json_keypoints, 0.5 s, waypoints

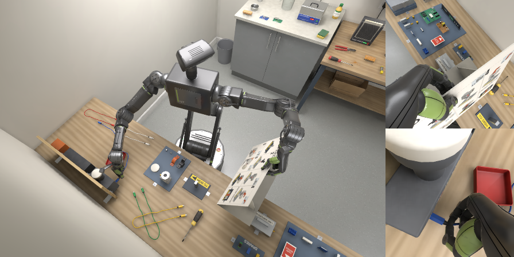R 607 -283 58, 34 41 -84, -21 -84 -50, 0, tips 18 40 105, 19 51 107, 6 45 62, -10 42 55, -22 42 50. L 412 503 404, 22 -66 -71, -49 -71 50, 0, tips 18 -43 121, 24 -56 123, 6 -54 122, -10 -44 57, -22 -42 51. Base. Camera 852 367 1364, -48 -23 -85, -35 94 -5
{"right": {"points": [565.9, -332.6, 159.2, 609.2, -274.7, 62.8, 605.0, -291.6, 52.9], "thumb": [18.5, 40.1, 105.0], "index": [19.4, 51.2, 106.8], "middle": [6.4, 44.7, 61.8], "ring": [-10.3, 41.9, 55.1], "little": [-21.8, 41.8, 50.2]}, "left": {"points": [384.9, 582.8, 489.7, 406.9, 496.2, 409.0, 416.7, 510.4, 399.0], "thumb": [18.0, -42.6, 121.4], "index": [24.1, -55.9, 123.4], "middle": [6.3, -53.7, 122.0], "ring": [-10.1, -43.8, 56.5], "little": [-22.0, -41.9, 51.1]}, "base": [0.0, 0.0, 0.000]}

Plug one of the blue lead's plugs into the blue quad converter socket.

{"right": {"points": [574.5, -335.1, 160.6, 618.0, -277.3, 64.3, 613.9, -294.1, 54.4], "thumb": [23.5, 69.1, 80.0], "index": [27.4, 23.2, 79.8], "middle": [6.4, 45.7, 61.8], "ring": [-10.2, 43.7, 54.8], "little": [-21.4, 41.8, 50.2]}, "left": {"points": [384.9, 582.9, 490.2, 406.8, 496.2, 409.6, 416.7, 510.3, 399.5], "thumb": [23.8, -88.8, 82.8], "index": [19.2, -35.7, 113.1], "middle": [4.4, -34.2, 110.0], "ring": [-10.1, -43.9, 56.4], "little": [-21.4, -41.1, 51.8]}, "base": [0.4, 0.2, 0.000]}
